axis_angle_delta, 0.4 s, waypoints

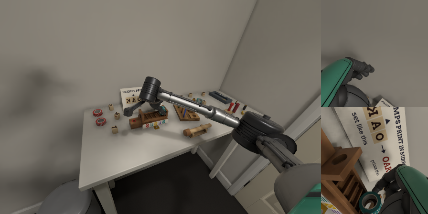R 603 -261 66, 1 -61 -79, 100 2 0, 23, tips 15 20 124, 15 71 126, 6 45 63, -10 42 56, -22 41 51. L 455 80 413, 54 -78 -32, -80 -60 9, 96, tips 15 12 123, 21 -106 124, 4 -106 125, -13 -107 122, -28 -104 102. Base. Head -25 21. Camera 198 -39 385, 73 -40 -55, -41 -91 11

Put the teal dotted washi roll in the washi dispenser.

right position: 0.0 0.2 -0.8; rotation: -1.00 0.01 0.04 5.3; gripper: 0.8; thumb: 0.1 1.1 -0.2; index: 0.1 -1.2 -0.2; middle: 0.0 0.0 0.0; ring: 0.0 0.0 0.0; little: 0.1 -0.1 0.1
left position: 0.0 0.0 0.0
base: 0.0 0.0 0.0
head: -0.1 -0.1
